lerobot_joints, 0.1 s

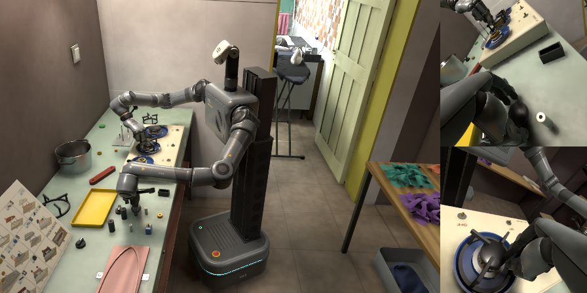R joints 34 55 -21 109 112 -97 -59, 459 -166 927, -12 9 -99, -38 91 13, 0, tips 17 39 122, 24 54 125, 6 53 124, -14 43 56. L joints 47 50 -38 78 101 -85 -72, 593 211 836, -1 -1 -100, 17 99 -1, 55, tips 17 -11 123, 27 -82 125, 6 -82 125, -13 -40 67. Torso joints 599. Base. Camera 770 1312 1762, -40 -77 -50, -90 44 4
{"right_j1.pos": 34.1, "right_j2.pos": 54.7, "right_j3.pos": -20.6, "right_j4.pos": 109.2, "right_j5.pos": 111.8, "right_j6.pos": -97.3, "right_j7.pos": -58.9, "right_grip.pos": 0, "right_thumb_x.pos": 16.8, "right_thumb_y.pos": 38.7, "right_thumb_z.pos": 122.5, "right_index_x.pos": 24.1, "right_index_y.pos": 54.2, "right_index_z.pos": 125.2, "right_middle_x.pos": 5.6, "right_middle_y.pos": 53.1, "right_middle_z.pos": 124.0, "right_ring_x.pos": -13.6, "right_ring_y.pos": 43.1, "right_ring_z.pos": 56.4, "left_j1.pos": 47.5, "left_j2.pos": 49.5, "left_j3.pos": -38.0, "left_j4.pos": 77.9, "left_j5.pos": 101.3, "left_j6.pos": -84.8, "left_j7.pos": -72.3, "left_grip.pos": 57, "left_thumb_x.pos": 17.1, "left_thumb_y.pos": -10.9, "left_thumb_z.pos": 123.2, "left_index_x.pos": 26.8, "left_index_y.pos": -82.4, "left_index_z.pos": 124.6, "left_middle_x.pos": 5.6, "left_middle_y.pos": -82.3, "left_middle_z.pos": 124.5, "left_ring_x.pos": -13.1, "left_ring_y.pos": -40.1, "left_ring_z.pos": 67.1, "t1.pos": 598.6, "forward.pos": 0.0, "left.pos": 0.0, "turn_left.pos": 0.0}

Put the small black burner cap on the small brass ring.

{"right_j1.pos": 34.4, "right_j2.pos": 54.7, "right_j3.pos": -20.7, "right_j4.pos": 109.1, "right_j5.pos": 111.8, "right_j6.pos": -97.4, "right_j7.pos": -58.8, "right_grip.pos": 0, "right_thumb_x.pos": 25.8, "right_thumb_y.pos": 83.6, "right_thumb_z.pos": 92.1, "right_index_x.pos": 21.1, "right_index_y.pos": 23.4, "right_index_z.pos": 107.3, "right_middle_x.pos": 5.6, "right_middle_y.pos": 31.8, "right_middle_z.pos": 110.7, "right_ring_x.pos": -13.5, "right_ring_y.pos": 43.2, "right_ring_z.pos": 56.4, "left_j1.pos": 47.3, "left_j2.pos": 49.3, "left_j3.pos": -38.1, "left_j4.pos": 77.3, "left_j5.pos": 101.4, "left_j6.pos": -84.8, "left_j7.pos": -72.9, "left_grip.pos": 56, "left_thumb_x.pos": 17.0, "left_thumb_y.pos": -13.0, "left_thumb_z.pos": 123.7, "left_index_x.pos": 26.9, "left_index_y.pos": -81.0, "left_index_z.pos": 124.6, "left_middle_x.pos": 5.6, "left_middle_y.pos": -80.9, "left_middle_z.pos": 124.6, "left_ring_x.pos": -13.2, "left_ring_y.pos": -40.2, "left_ring_z.pos": 66.4, "t1.pos": 598.4, "forward.pos": 0.0, "left.pos": 0.0, "turn_left.pos": 0.0}
